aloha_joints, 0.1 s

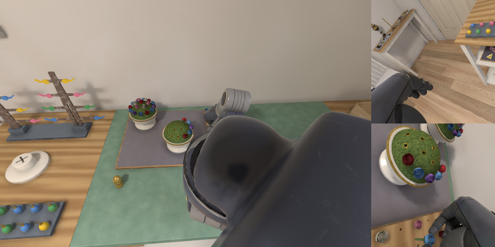R joints 80 24 -6 111 17 -103 -58, 217 -588 124, -25 -32 -91, 95 -28 -16, 7, tips 15 31 124, 15 63 125, 7 44 71, -10 40 63, -21 40 57. L joints 83 72 -46 100 73 -98 3, 422 443 294, 0 0 -100, -100 0 0, 96, tips 15 12 123, 21 -106 124, 4 -106 125, -13 -107 122, -28 -104 102. Torso joints 531. Base. Head -60 43. Camera 72 -71 638, 36 -63 -68, -87 -50 0
[1.446, 1.259, -0.802, 1.748, 1.269, -1.710, 0.047, 1.00, 0.015, 0.012, 0.123, 0.021, -0.106, 0.124, 0.004, -0.106, 0.125, -0.013, -0.107, 0.122, -0.028, -0.104, 0.102, 1.403, 0.427, -0.105, 1.933, 0.297, -1.789, -1.014, 0.07, 0.015, 0.031, 0.124, 0.015, 0.063, 0.125, 0.007, 0.044, 0.071, -0.010, 0.040, 0.063, -0.021, 0.040, 0.057, 0.531, 0.000, 0.000, 0.000, -1.051, 0.751]

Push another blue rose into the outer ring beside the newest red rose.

[1.447, 1.259, -0.801, 1.749, 1.269, -1.711, 0.047, 1.00, 0.015, 0.012, 0.123, 0.021, -0.106, 0.124, 0.004, -0.106, 0.125, -0.013, -0.107, 0.122, -0.028, -0.104, 0.102, 1.276, 0.663, -0.154, 1.699, 0.248, -1.915, -0.859, 0.04, 0.015, 0.034, 0.123, 0.015, 0.061, 0.124, 0.006, 0.044, 0.071, -0.010, 0.041, 0.062, -0.021, 0.040, 0.057, 0.531, 0.000, 0.000, 0.000, -1.048, 0.751]
